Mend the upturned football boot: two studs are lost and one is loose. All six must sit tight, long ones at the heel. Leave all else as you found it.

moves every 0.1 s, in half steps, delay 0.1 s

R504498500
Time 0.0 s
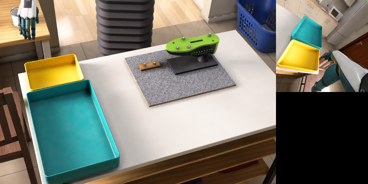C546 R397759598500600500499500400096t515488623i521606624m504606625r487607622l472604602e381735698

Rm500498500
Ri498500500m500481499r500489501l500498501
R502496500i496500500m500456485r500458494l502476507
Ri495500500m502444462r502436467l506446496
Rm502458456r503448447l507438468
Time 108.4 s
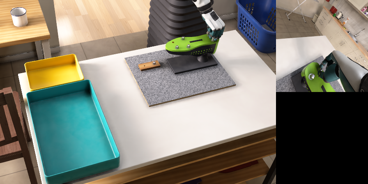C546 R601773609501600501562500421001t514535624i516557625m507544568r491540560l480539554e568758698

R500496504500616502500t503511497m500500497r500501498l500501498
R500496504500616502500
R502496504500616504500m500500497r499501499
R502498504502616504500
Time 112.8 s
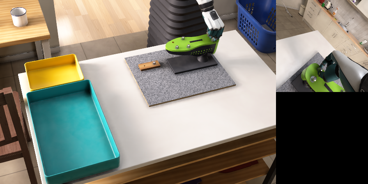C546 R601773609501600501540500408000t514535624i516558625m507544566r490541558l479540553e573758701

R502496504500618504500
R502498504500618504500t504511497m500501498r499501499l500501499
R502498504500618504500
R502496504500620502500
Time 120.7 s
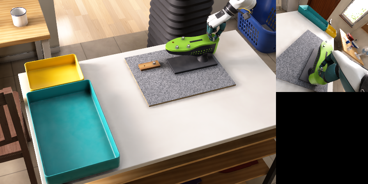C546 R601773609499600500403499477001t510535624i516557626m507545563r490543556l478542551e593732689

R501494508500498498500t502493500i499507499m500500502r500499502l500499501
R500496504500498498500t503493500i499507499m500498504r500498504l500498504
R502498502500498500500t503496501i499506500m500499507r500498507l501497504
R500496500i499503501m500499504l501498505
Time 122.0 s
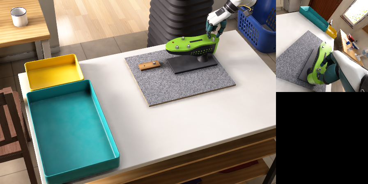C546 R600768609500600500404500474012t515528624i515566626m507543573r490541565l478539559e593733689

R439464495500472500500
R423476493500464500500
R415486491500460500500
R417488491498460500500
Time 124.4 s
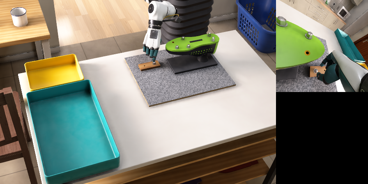C546 R533798601500600500482500402012t515528624i515566626m506543574r490541566l478539559e523759704

R502500502
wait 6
R500496500
hold
hold
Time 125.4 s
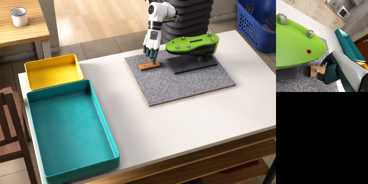C546 R533799600500600500482500402012t515528624i515566626m506543574r490541566l478539559e524760704

hold
R502504502
R502514502
R502520504
R502520504
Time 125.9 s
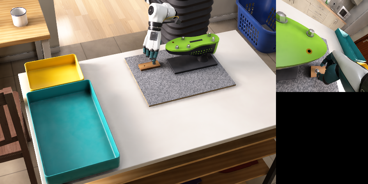C546 R533801600500600500482500402012t515528624i515566626m506543574r490541566l478539559e524760704

R502516502
R502510502t500504500i501493499
hold
Rt500504500i501493499
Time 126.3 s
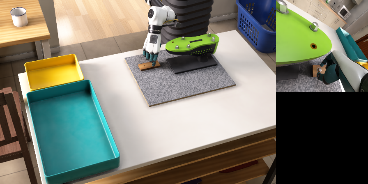C546 R533804600500600500482500402009t515529624i515563626m506543574r490541566l478539559e525761704

Rt500504500i500496500
Rt500504500i500497500
Rt500504500
Rt500501500
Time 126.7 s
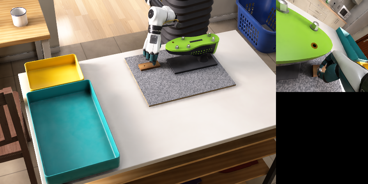C546 R533804600500600500482500402002t515533624i516558625m506543574r490541566l478539559e525761704

Rt501504498i501495498m500500499r500500499
Rt501509497i502490497m500500497r500500497l501501498
Rt501510496i502490496
R500494502t501510497m500500497r500500497l501501497
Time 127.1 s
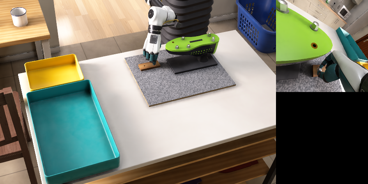C546 R533804600500600500482500402001t515534624i516556625m506543572r490541564l479539558e525761704

R500490502t501510497i501491497m500500497r500500497
R502482502m500500497l500500498
R502476502m500500497r500500497l500500498
R502460502500498500500
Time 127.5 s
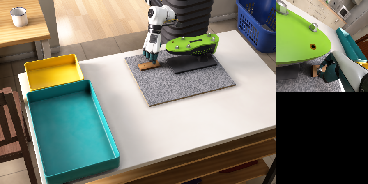C546 R533802600500600500482500402000t515534624i516556625m506543569r490541561l479540555e525760704

R500440502m500500497r500501497l500501498
R498416502500496500500
R498400502500494500500m500500497r500501498l500501498
R498390502500488500500
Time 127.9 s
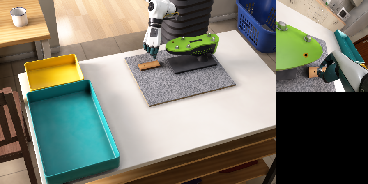C546 R533790600500600500484500401001t515534624i516556625m506544566r490541558l479541553e520757702

R502388504500484500500m500501498r499501498l500501498
R510398505500478500500
R525418508502470500500
R535442507502464500500
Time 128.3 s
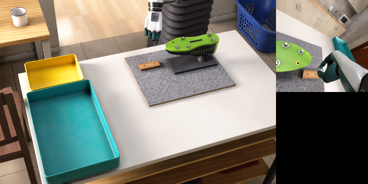C546 R534770601500600500497500400001t515534624i516556625m506545564r490542556l478542551e514750697

R543462508500462500500
R545480508500462500500
R547490510500462500500
R547496508500462498500
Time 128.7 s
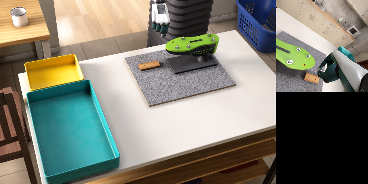C546 R542763602499600500523500403001t515534624i516556625m506545564r490542556l478542551e515749695

R547498510500462498500
R543498508500466500500
R537500509500470500500
R527504506500480500500
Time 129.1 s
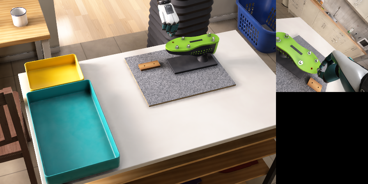C546 R551764603500600500546500411001t515534624i516556625m506545564r490542556l478542551e518749693

R512510505500490500500
R504512504500496500500
R500510504
hold
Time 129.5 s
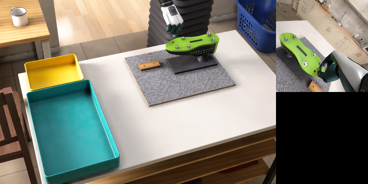C546 R553766604500600500553500415001t515534624i516556625m506545564r490542556l478542551e519750694

R502498502
hold
hold
hold
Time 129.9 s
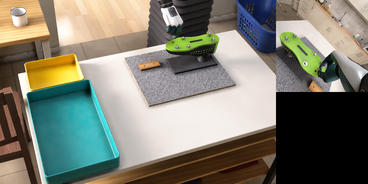C546 R553767603500600500553500415001t515534624i516556625m506545564r490542556l478542551e519750694

hold
R502504502
R502512502
R504516504
R504514504
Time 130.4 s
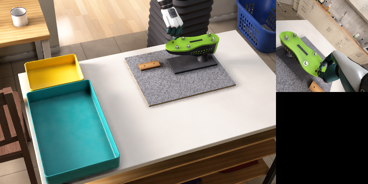C546 R554769603500600500553500415001t515534624i516556625m506545564r490542556l478542551e520751694

R502512504
R500508502
R500506502t502510497m500500499r500501500
R502504502
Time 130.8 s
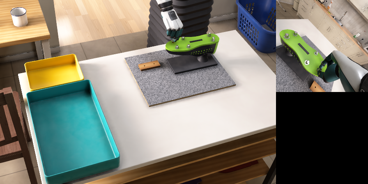C546 R554772603500600500553500415001t515534624i516556625m506545564r490542556l478542551e520752695

R502502504
R502502504
hold
R500500502
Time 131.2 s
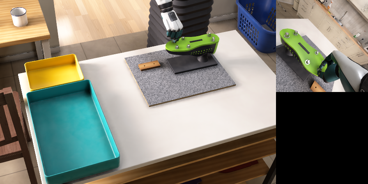C546 R554773603500600500553500415001t515534624i516556625m506545563r490543556l478542551e521752695

R502500502
hold
hold
R500498502500544500500t502511497i501490496
R498498502500590500500i502490496
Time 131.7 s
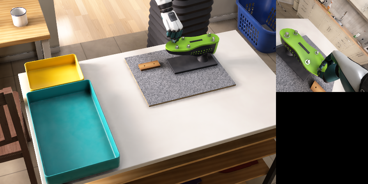C546 R553773603500600500545500411001t515534624i516556625m506545563r490543556l478542551e522753696

R498498502500614500500t502512496
R498498502500616502500
R498498504500618502500
R500498504500618502500
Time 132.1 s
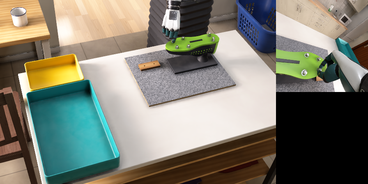C546 R553773604501600500468501405001t515534624i517556625m506545563r490543556l478542551e542759697

R500498504500618502500
R500496504500618502500
R500496504500618502500
R500496504500610504500t502509498i501493498
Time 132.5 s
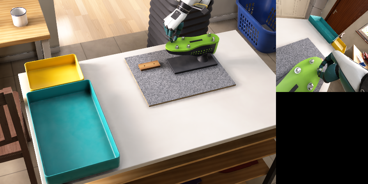C546 R553773604501600500410501457001t515534624i517555625m506545563r490543556l478542551e560752689

R500496504500572504500t501503499i500498499
R500496504500526502500t501499500i500501500
R500496504500486500500t501497500i500503500
R502496502500460500500t501495500i500505500
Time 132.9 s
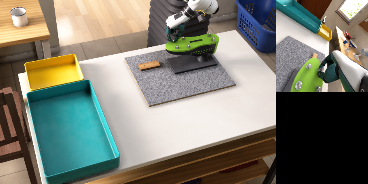C546 R553773604500600500402500483004t514532624i517557625m506545563r490543556l478542551e564746685

R502498502500426500500t501494500i499508500m500499505r500498504l500498504
R502496502500398500500t500497500m500499504r500499504l500499503
R500496504500384500500i498505501m500499508r500498507l501498506
R500494504500380500500r500500504l500500503
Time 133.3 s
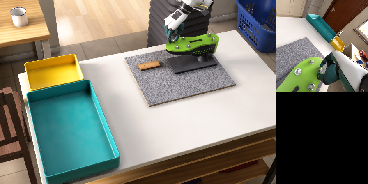C546 R553773604500600501430500429012t515527624i516565625m506543568r490541560l478540554e554757694

R500496502500378500500m500501504r500500504l500500503
R502496502498380498500m500500502r500500502l500500502
R502496502500382498500m500500502r500500502
R502496504500384498500m500500502
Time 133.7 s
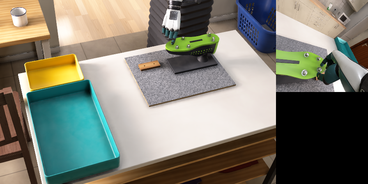C546 R553773604499600500506500400012t515528624i515566626m506543572r490541564l478540558e532758698

R502494502500388498500m500500502r500499501l501500501
R502494502500390496500r500499501
R502494502502392496500
R500494502502394498500r500500501l500499501
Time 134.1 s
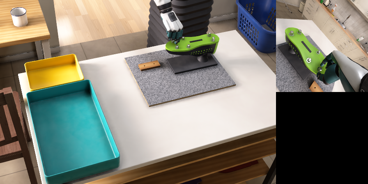C546 R553773604499600500573501432012t515528624i515566626m506543574r490540566l479540559e518749693

R500496502502396498500
R502496500500400498500
R502496502500406498500t500503501i500494500
R504494504500426498500t500510501
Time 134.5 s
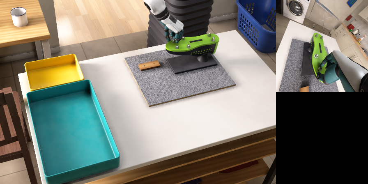C546 R553773604500600500600500494011t515528624i515565626m506543574r490540566l478539560e527738680

R503494506500450500500t500507500i501493499
R501494506500466500500t500506500i501494500
R498494504500472500500t501503499i501496499
R500494504500482502500t501507497i501492497m500500498r500500498l500500498
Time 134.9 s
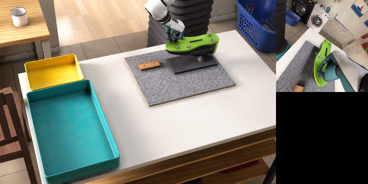C546 R553773604501600500597499523001t515535625i516559626m506543574r490540566l478539560e535730673

R500496504500496502500t501508497i501491496m500500497r500500497l501500497
R500496504500526502500t501511497i502489497
R498496504500554500500t501511497i502489497m500500497r500500497l501501497
R498496504498570500500t501512496i502488496m500500497r500500497
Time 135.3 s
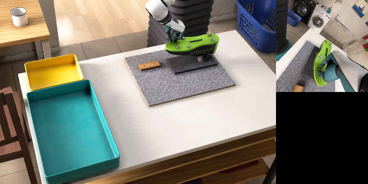C546 R554773604500600500599500510000t515536624i516558626m506543571r490540563l479539557e532734676

R498496504500584500500t502513496i502486495m500500497l500500498
R500496504500596500500t502512496m500500497r500500497l500500498
R500496504500606500500
R500496504498610500500m500500497r500501497l500501498
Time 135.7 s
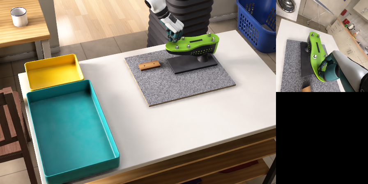C546 R553773604499600501586501449000t514536624i516558626m506544567r490540560l479540554e519746689

R500496502498610500500
R502496502498614500500t503512496m500500497r500501498l500501498
R502496502500618500500
R502496502500620500500
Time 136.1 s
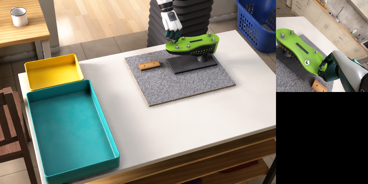C546 R553773604501600500526500403000t515536624i517558626m507544564r490541557l478541552e526756698

R500496502500620502500m500501498r500501499l500501499
R500496502500622504500
R502496502500622504500
R502496502500622504500i501488496r499501499
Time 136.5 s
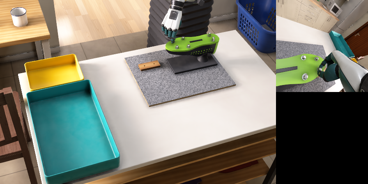C546 R553773604501600500446501416000t515535624i517557625m507545563r490542556l478542551e549758696

R502496502500620502500
R500496502500620502500
R500496504500602502500t502508498i501493498
R500496504500560504500t501501500i501499500
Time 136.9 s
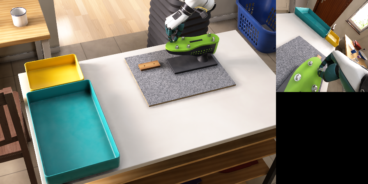C546 R553773604501600500402501479001t514535624i516557626m507545562r490543556l478542551e563747686

R500496502500514502500t500498500i500502500
R500496502500478500500t501496500i500504500
R502496502500448500500t501493499i499508499m500500502r500499502l500499501
R502496504500416500500t502493500m500500504
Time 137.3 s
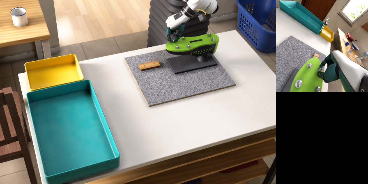C546 R553773604500600500404500471007t514531624i516561625m507545563r490542556l478542551e562749687

R502496504500392500500t501497500i499505500m500499504r500498506l501498505
R500496504500382500500m500499507r500499504l501499503
R500496502500380500500m500500505l501499506
R500496502500380500500m500500504r500500502
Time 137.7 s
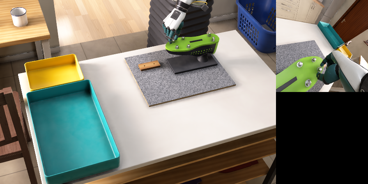C546 R553773604500600501452500413012t515527624i515566625m507543570r490541561l478540555e548759696

R502496502500380498500m500501503l500499504
R502496502500382498500r500500502l500500502
R502496504500384498500m499500502r500500502
R502496504500388498500m499500502r500500502
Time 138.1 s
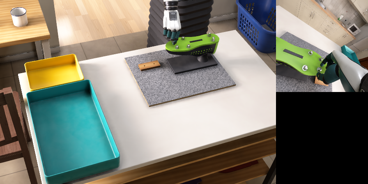C546 R553773604498600500532501405012t515527624i515566625m507544573r490540564l478539559e525756697

R502496502502392496500r500500502
R502494502502392496500m500500501
R500494502502396496500
R500494502500398498500
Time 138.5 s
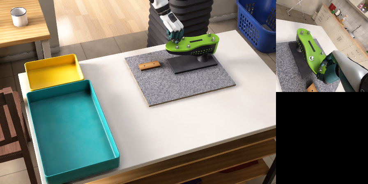C546 R553773604499600500587501451012t515528624i515566625m506544574r490540566l478539559e519746689

R500496500500402498500
R502494502500414498500
R504494504500446498500
R503494506
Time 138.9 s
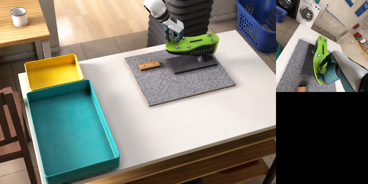C546 R554773603501600500600499505012t515528624i515566625m506544574r490540566l478539559e530736678

hold
hold
hold
hold
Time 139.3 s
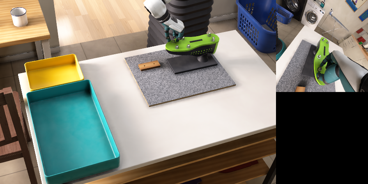C546 R553773604500600500600500507012t515528624i515566625m506544574r490540566l478539559e530735678

hold
hold
R502496504
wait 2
R502496504500488500500t500502500i500497500
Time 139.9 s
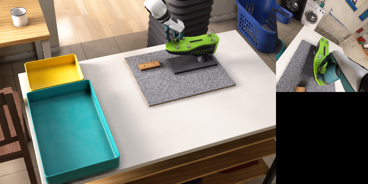C546 R554773604500600500600500506012t515528624i515566625m506544574r490540566l478539559e530735677

R502498504500476500500t500505500i500495500
R502496502500470500500i500495500
R502496504500472502500t500504500i501494500
Rt500504500i501495500
